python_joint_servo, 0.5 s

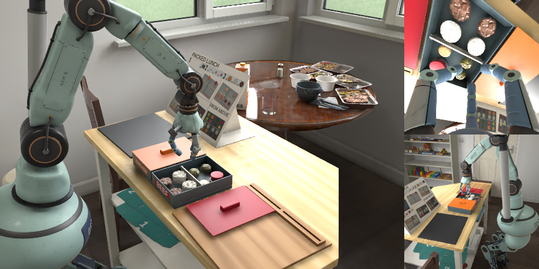R joints -12 9 118 1 43 -99, 376 94 112, 0 5 -100, -34 94 5, 40, tips 0 -28 146, 24 14 146, -24 14 146. Torso joints 205. Base. Camera 196 -1033 752, 18 88 -45, 98 -20 0
arm.servo_j([-0.207, 0.157, 2.057, 0.023, 0.745, -1.727])
arm.gripper.move(0.040)
arm.move_thumb(0.000, -0.028, 0.146)
arm.move_index(0.024, 0.014, 0.146)
arm.move_middle(-0.024, 0.014, 0.146)
torso.move(0.205)
base.move(0.000, 0.000, 0.000)

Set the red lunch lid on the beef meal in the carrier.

arm.servo_j([0.077, 0.267, 1.888, 0.045, 0.805, -2.022])
arm.move_thumb(0.000, -0.029, 0.146)
arm.move_middle(-0.025, 0.014, 0.146)
